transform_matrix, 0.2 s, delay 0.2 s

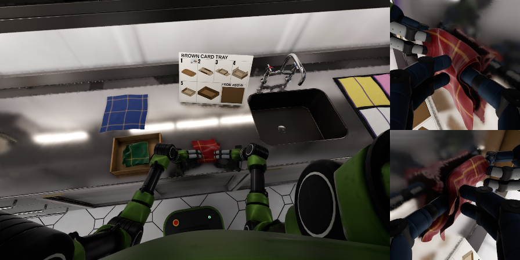R 415 -180 35, 29 80 -53, -15 58 80, 10, tips 0 -14 145, 12 13 147, -12 13 147. L 423 -78 35, 7 -86 -51, 5 52 -86, 10, tips 0 14 145, 12 -13 147, -12 -13 147. Base. Camera 97 -10 928, 48 -7 -88, -15 -99 0
right matrix: -0.944 -0.149 0.294 0.415 0.156 0.584 0.796 -0.180 -0.291 0.798 -0.528 0.035; gripper: 0.010; thumb: 0.000 -0.014 0.145; index: 0.012 0.013 0.147; middle: -0.012 0.013 0.147
left matrix: -0.996 0.049 0.074 0.423 -0.039 0.515 -0.856 -0.078 -0.080 -0.856 -0.511 0.035; gripper: 0.010; thumb: 0.000 0.014 0.145; index: 0.012 -0.013 0.147; middle: -0.012 -0.013 0.147
base: 0.000 0.000 0.000

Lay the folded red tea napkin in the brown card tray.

right matrix: -0.944 -0.149 0.294 0.415 0.156 0.584 0.796 -0.178 -0.291 0.798 -0.528 0.035; gripper: 0.000; thumb: 0.000 -0.006 0.145; index: 0.012 0.005 0.147; middle: -0.012 0.004 0.147
left matrix: -0.996 0.049 0.074 0.422 -0.038 0.515 -0.856 -0.081 -0.080 -0.856 -0.511 0.033; gripper: 0.000; thumb: 0.000 0.006 0.145; index: 0.012 -0.005 0.146; middle: -0.012 -0.005 0.146
